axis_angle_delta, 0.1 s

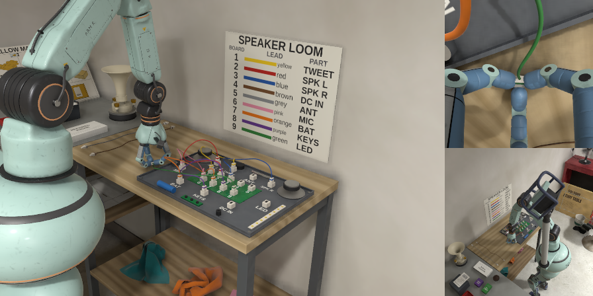R 374 103 7, 3 8 -100, -63 77 4, 8, tips 0 -12 132, 11 7 132, -9 5 130. Base. Camera -412 -900 603, 69 61 -39, 67 -74 2

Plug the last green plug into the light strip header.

position: 0.1 -0.3 3.7; rotation: 0.00 0.00 -1.00 1.0; gripper: 0.0; thumb: 0.0 1.0 -0.7; index: -1.2 -0.9 -1.0; middle: 0.9 -0.5 -0.6
base: 0.0 0.0 0.0
